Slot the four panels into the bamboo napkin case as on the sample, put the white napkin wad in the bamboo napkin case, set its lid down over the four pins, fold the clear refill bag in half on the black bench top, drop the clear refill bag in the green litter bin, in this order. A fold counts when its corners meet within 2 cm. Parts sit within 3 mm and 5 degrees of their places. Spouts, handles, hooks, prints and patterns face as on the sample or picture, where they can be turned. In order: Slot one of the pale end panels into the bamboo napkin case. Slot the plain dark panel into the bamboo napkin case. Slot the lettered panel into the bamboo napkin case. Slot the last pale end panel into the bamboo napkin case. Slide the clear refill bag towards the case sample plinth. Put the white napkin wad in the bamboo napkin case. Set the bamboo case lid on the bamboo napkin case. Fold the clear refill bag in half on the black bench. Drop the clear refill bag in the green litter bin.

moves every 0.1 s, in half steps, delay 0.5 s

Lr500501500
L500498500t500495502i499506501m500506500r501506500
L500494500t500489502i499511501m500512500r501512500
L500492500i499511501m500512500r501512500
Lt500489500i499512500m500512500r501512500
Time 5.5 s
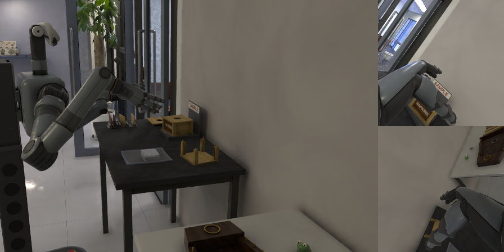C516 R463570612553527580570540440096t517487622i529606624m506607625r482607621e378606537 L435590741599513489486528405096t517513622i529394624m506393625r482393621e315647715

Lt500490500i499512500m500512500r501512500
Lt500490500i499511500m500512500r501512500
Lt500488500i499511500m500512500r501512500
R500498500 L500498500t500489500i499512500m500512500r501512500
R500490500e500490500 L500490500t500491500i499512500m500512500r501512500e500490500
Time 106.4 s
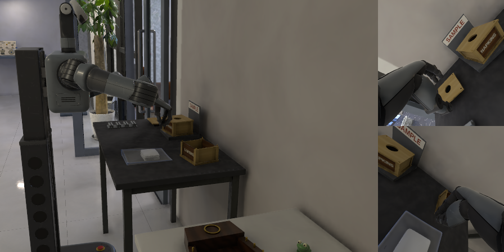C516 R469617689495600499595505531000t516539624i524550625m506551625r487551621e458564591 L428619813519594527407526476066t516495623i527412625m506412624r484412621e322605753

R496476499497500503500
R500490500t501504499i500502500m500500499
R500498500500500500500i500502500
R500500500i500502500
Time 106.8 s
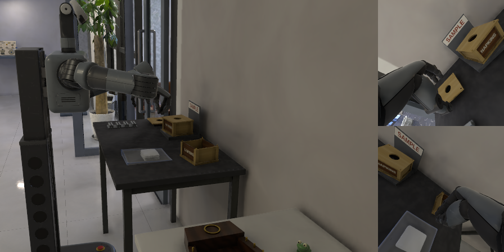C516 R467602689489599497594511531000t515539624i524550625m506551625r487551621e460556591 L428619813519594527407526476066t516495623i527412625m506412624r484412621e322605753

Ri500502500
Ri500502500
Ri500502500m500499500
Ri500502500
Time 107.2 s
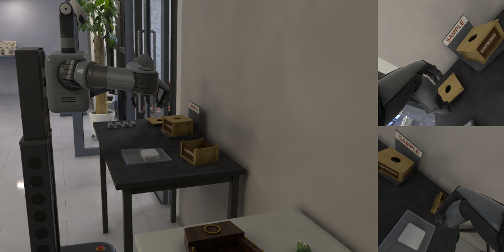C516 R466595688487599495594514531000t515539624i524550625m506551625r487551621e460553592 L428619813519594527407526476066t516495623i527412625m506412624r484412621e322605753

Ri500502500
Ri500502500
hold
hold
hold
hold
Ri500503500
Rt500503499i500503500
Ri500503500
hold
Ri500502500
Rt501504499
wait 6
Ri500503500
Ri500503500
Ri500503500
Rt501503499
hold
hold
Rt501504499i500502500
Ri500502500
Ri500502500
hold
hold
hold
Ri500503500
Ri500503500
Ri500503500
Ri500503500
Ri500503500
Ri500503500
Ri500503500
Ri500503500
Ri500503500
Ri500503500
Ri500502500
Rt500503499
Ri500503500
Ri500503500
Ri500503500
Ri500502500
hold
Rt501504499
hold
Ri500503500
Ri500503500
Ri500503500
Ri500503500
Ri500503500
Ri500503500
Ri500503500
Ri500503500
Ri500502500
hold
hold
Rt501503499i500503500
Ri500503500
Ri500503500
Rt501504499i500502500
hold
hold
hold
Ri500503500
Ri500503500
Ri500503500
Ri500503500
Ri500503500
Ri500503500
Ri500503500
Ri500503500
Ri500503500
Ri500503500
Ri500503500
Ri500503500
R500510500t500499499i501509501m500503500r500504501
R502522501501500498500t500488500i501516502m500514501r499512501
R506546502501500496500t500477500i502524501m500523500r498522501
R508572503503500492500t501477500i502522500m500519500r498517500
R509594503503500491500i502516499m500513499r499509499
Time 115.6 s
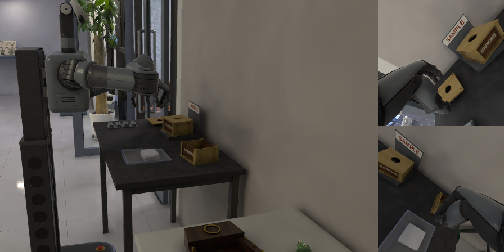C516 R466596688487599496594514531000t515539624i524550625m506551625r487551621e460553592 L428619813519594527407526476066t516495623i527412625m506412624r484412621e322605753

R511604504504500489500t501494500i501507499m500507500r499507499e492546499
R511608506504498489500e490548503
R511608506504500489500i500500499e490550505
R511606504503500491500t500501500r500502500e487552506
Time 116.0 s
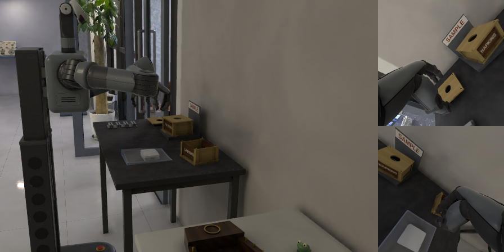C516 R466601689488599496594512531016t515530624i525563627m506563625r486562622e460556592 L428619813519594527407526476066t516495623i527412625m506412624r484412621e322605753

R509600503503500491500e485552507
R508588503505500493500e487544508
R504572501504500495500e489534507
R502558501
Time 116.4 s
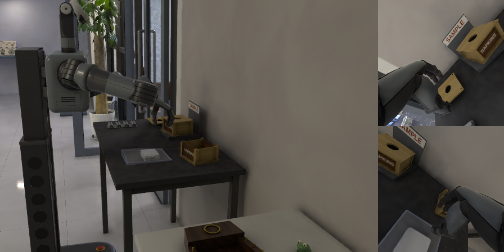C516 R469622690496600498595505532046t516515623i526578625m506576625r485575621e458566592 L428619813519594527407526476066t516495623i527412625m506412624r484412621e322605753

R502546501i500499500
R500538500
R501530498
R500518500
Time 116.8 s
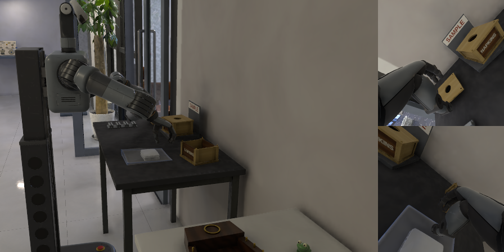C516 R471644691502600501595498532045t516516623i526577625m506577625r485577621e455577594 L428619813519594527407526476066t516495623i527412625m506412624r484412621e322605753

hold
Rt501501500
hold
R501502498
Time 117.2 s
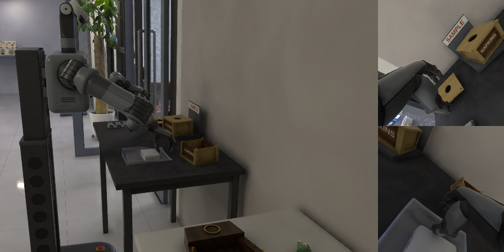C516 R472656691503600501595497532044t516516623i526577625m506577625r485577621e453583595 L428619813519594527407526476066t516495623i527412625m506412624r484412621e322605753

hold
hold
R500502500t501501500
hold
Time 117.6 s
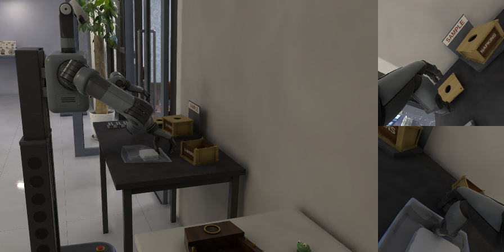C516 R471657691503600502595497532044t516516623i526577625m506577625r485577621e453583595 L428619813519594527407526476066t516495623i527412625m506412624r484412621e322605753

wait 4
Rt501501501
hold
hold
Rt501500500
Rt501505500i500496500m500496500r500496500
Rt500506500i499495500m500495500r500495500
Ri499495500m500495500r500495500
Rt500506500i499495500m500495500r500495500
Rt500506500i499494500m500495500r500495500
Rt500506500i499494500m500495500r500495500
Rt500506500i499494500m500495500r500495500
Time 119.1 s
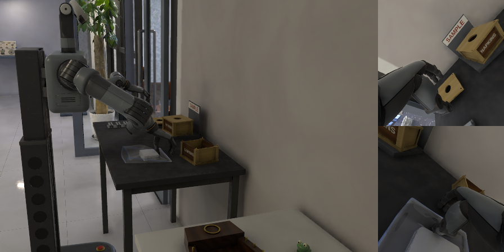C516 R471657691503600502595497532042t517517624i526576625m506576625r485576621e453583595 L428619813519594527407526476066t516495623i527412625m506412624r484412621e322605753

Rt500506499i499494500m500495500r500495500
Rt500507499i499494500m500495500r500495500
Rt500507500i499494500m500495500r500495500
Rt500505500i499494500m500495500r500495500
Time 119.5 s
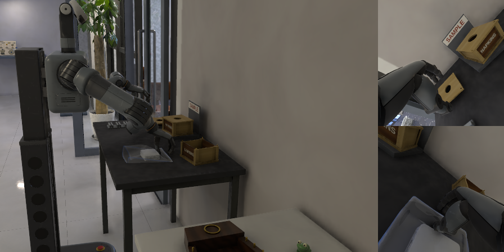C516 R471657691503600502595497532030t517523624i526569625m506570625r485570621e453583595 L428619813519594527407526476066t516495623i527412625m506412624r484412621e322605753

Rt500505500i499493500m500494500r500495500
Rt500506500i499493500m500494500r500495500
Rt500506499i499493499m500494499r500495500
Rt500507499i499493498m500494499r500495500
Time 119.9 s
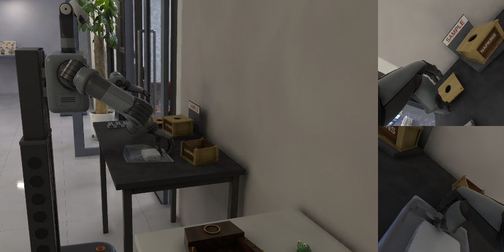C516 R471657691503600502595497532015t516530624i525561625m506563625r486563621e453583595 L428619813519594527407526476066t516495623i527412625m506412624r484412621e322605753

Rt501507499m500494499r500495500
Rm500495500r500494500
Rt501506500m500495500r500494500
Rt501507500
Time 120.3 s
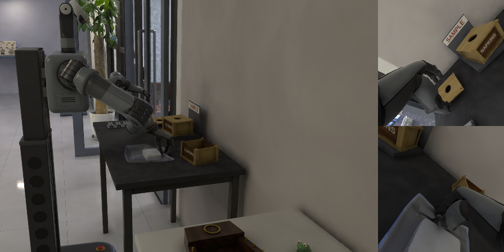C516 R471657691503600502595497532005t516534624i524555626m506558625r486558621e453583595 L428619813519594527407526476066t516495623i527412625m506412624r484412621e322605753

Ri500498499m500498499
Rt501511496i500495498m500496498
Rt502517494i499490497m500493497
Rt503520492i499488496m500492497
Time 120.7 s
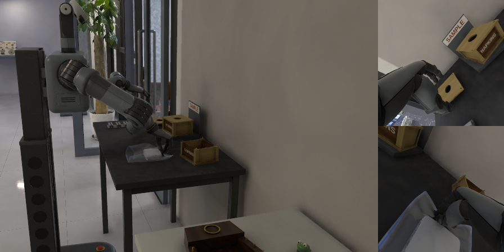C516 R471657691503600502595497532000t516539624i524550625m506551625r487551621e453583595 L428619813519594527407526476066t516495623i527412625m506412624r484412621e322605753

hold
Rt503517493
Rt503518493i499488495
hold
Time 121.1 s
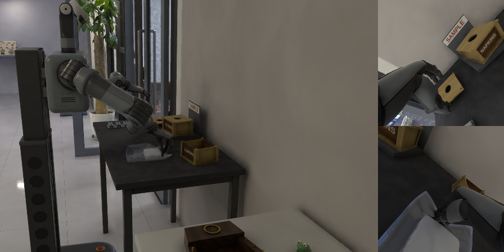C516 R471657691503600502595497532000t516541625i524551625m506551626r487548621e453583595 L428619813519594527407526476066t516495623i527412625m506412624r484412621e322605753

Rm500495497
hold
hold
hold
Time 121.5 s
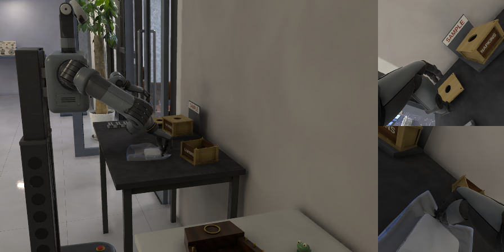C516 R471657691503600502595497532000t516543624i524550625m506548625r487547621e453583595 L428619813519594527407526476066t516495623i527412625m506412624r484412621e322605753

hold
hold
hold
hold
hold
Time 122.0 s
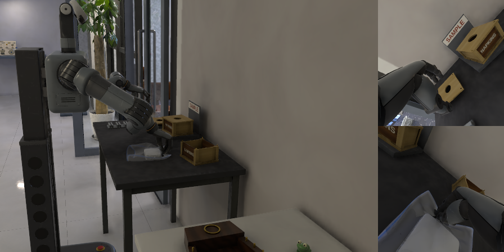C516 R471657691503600502595497532000t516543624i524551625m506548625r487547621e453583595 L428619813519594527407526476066t516495623i527412625m506412624r484412621e322605753

hold
hold
hold
hold
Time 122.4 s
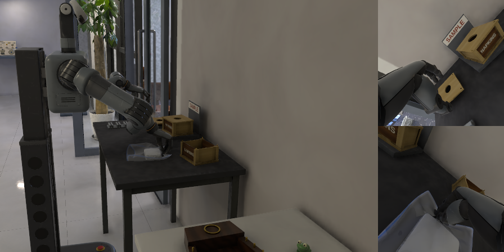C516 R471657691503600502595497532000t516543624i524551625m506548625r487547621e453583595 L428619813519594527407526476066t516495623i527412625m506412624r484412621e322605753

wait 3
R500488500
R500472500
R500454500e510474495
R498440499e513466494
R498432499499500502500e512466491
R496430499499500504500t501499500i500500499m500503500r500504500e511468493
R494428498496500505500e511466493
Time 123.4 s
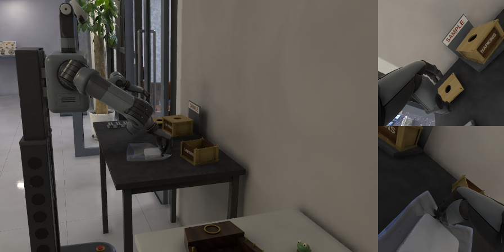C516 R471656691503600502595497532000t516543624i524551625m506548625r487547621e453583595 L428619813519594527407526476066t516495623i527412625m506412624r484412621e322605753

R491430497497500508500e510466495
R491430497497500508500t500502499e510464495
R491430497497500508500e510464497
R491428497497500508500t500503499m500500499
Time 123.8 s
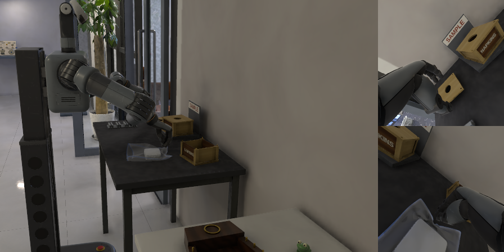C516 R471642691502600502595497532000t516543624i524551625m506548625r487547621e456575593 L428619813519594527407526476066t516495623i527412625m506412624r484412621e322605753

R491430497497500508500i500497499
R491430497497500508500t501503499
R489430496495500507500
R491428497495500507500t501504499e508458503
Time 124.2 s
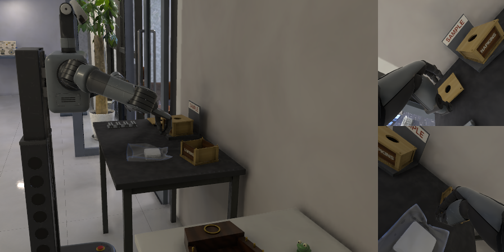C516 R469629690498600500595502532000t517542624i524553625m506551625r487551621e457569592 L428619813519594527407526476066t516495623i527412625m506412624r484412621e322605753

R491432497497500508500i500496499m500499500
R492446497498500506500t500503499i500497499
R494466498499500504500t500502499
R498482499i500498499
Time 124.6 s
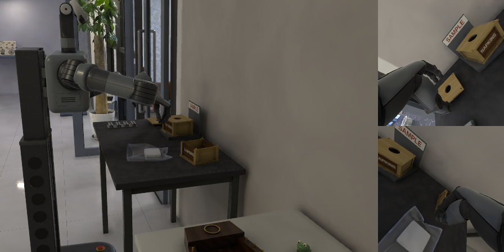C516 R467614689493600498594508532000t516542624i524553625m506551624r487551621e459562591 L428619813519594527407526476066t516495623i527412625m506412624r484412621e322605753

R500494500499500502500
hold
Rt501503499
hold
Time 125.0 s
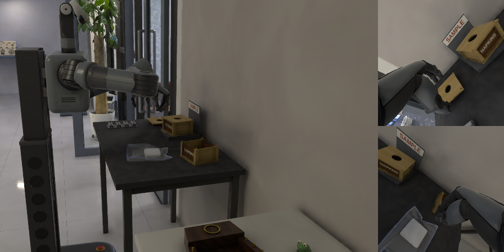C516 R465599689488599496594513532000t516542624i524553625m506551625r487551621e460554592 L428619813519594527407526476066t516495623i527412625m506412624r484412621e322605753

hold
Rt500503499
hold
hold
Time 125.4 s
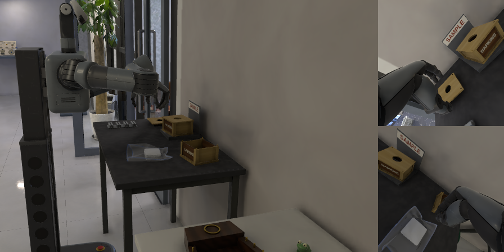C516 R465597688487599496594514532000t516542623i524553625m506551624r487551621e460554592 L428619813519594527407526476066t516495623i527412625m506412624r484412621e322605753

R502508501
R504520501
R506542502501504498500
R509566505501506498500
R513586507501506498500
R514598507501508498500e496540511
R514604507501508498500
R514604509501508496500
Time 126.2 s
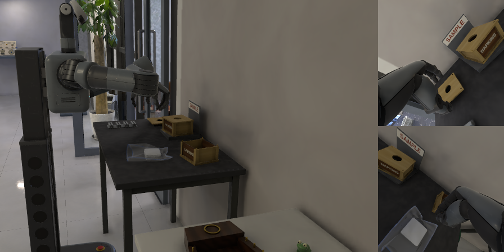C516 R465600689487599496594514531000t516542623i524553625m506551624r487551621e460556592 L428619813519594527407526476066t516495623i527412625m506412624r484412621e322605753

R514602509501508496500
R513596507501506498500e490544516
R509584505501504498500e491536514
R503570503503504499500e490530509
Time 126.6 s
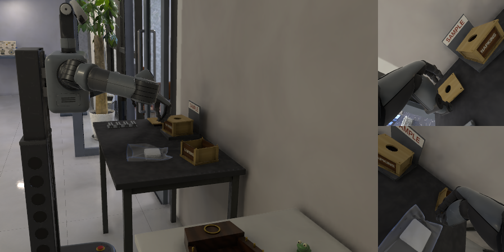C516 R467617690488599496595513527000t516542623i524553625m506551624r487551621e459563594 L428619813519594527407526476066t516495623i527412625m506412624r484412621e322605753

R500556500
R498544499
R496536499
R496530499
